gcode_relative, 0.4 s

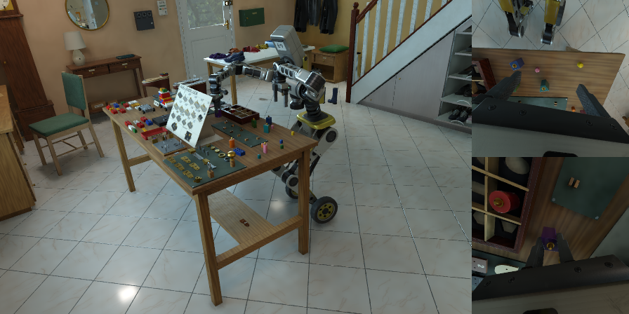R 510 -218 866, 0 0 -100, 71 70 0, 25. L 240 160 971, 0 0 -100, 0 100 0, 110. Base. Camera 1158 1874 1609, -30 -84 -45, -92 37 -8

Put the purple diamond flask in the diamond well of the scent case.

T1 G91 G1 X-30.1 Y33.1 Z49.8 A0.0 B-0.1 C-16.8 S0.4
